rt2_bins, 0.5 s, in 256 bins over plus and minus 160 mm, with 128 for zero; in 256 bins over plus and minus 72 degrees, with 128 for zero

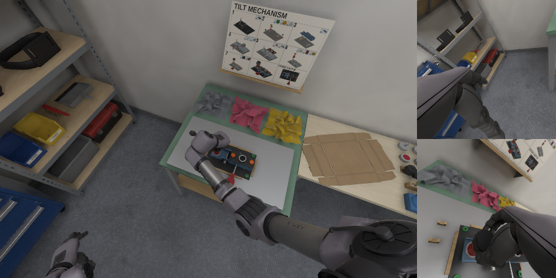R 532 -318 871, 1 1 -100, 15 -99 -1, 45, tips 15 16 124, 23 76 125, 5 76 125, -12 42 56, -28 39 52. L 456 339 889, 0 0 -100, -100 0 0, 96, tips 15 12 123, 26 -105 124, 5 -106 125, -16 -106 122, -40 -102 103. Base. Head -36 60. Camera 214 -39 1668, 41 -29 -87, -58 -81 0

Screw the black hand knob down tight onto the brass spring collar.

0 128 127 128 127 129 41 176 128 128 128 128 128 128 128 128 128 128 129 128 128 128 128 128 128 128 128 128 128 0 128 128 128 128 128 128 128 128 128 128 128 128 128 128 128 128 128 128 128 128
